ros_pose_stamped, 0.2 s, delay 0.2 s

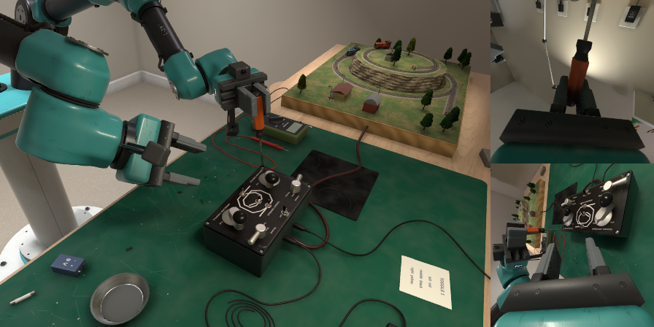R 926 -160 149, 56 66 -50, 25 -71 -66, 44. L 960 1 200, 82 -57 4, 56 82 8, 17. Camera 1196 -489 465, -37 71 -60, 87 49 4
right_pose: {position: {x: 0.9265, y: -0.1599, z: 0.1490}, orientation: {x: -0.866, y: -0.002, z: -0.323, w: 0.383}}
right_gripper: {position: 0.0443}
left_pose: {position: {x: 0.9596, y: 0.0006, z: 0.2001}, orientation: {x: 0.233, y: 0.651, z: -0.185, w: 0.698}}
left_gripper: {position: 0.0172}

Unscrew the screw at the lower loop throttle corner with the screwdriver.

right_pose: {position: {x: 0.9266, y: -0.1601, z: 0.1488}, orientation: {x: -0.865, y: -0.002, z: -0.323, w: 0.383}}
left_pose: {position: {x: 0.9617, y: 0.0035, z: 0.1971}, orientation: {x: 0.093, y: 0.682, z: -0.092, w: 0.720}}
left_gripper: {position: 0.0000}
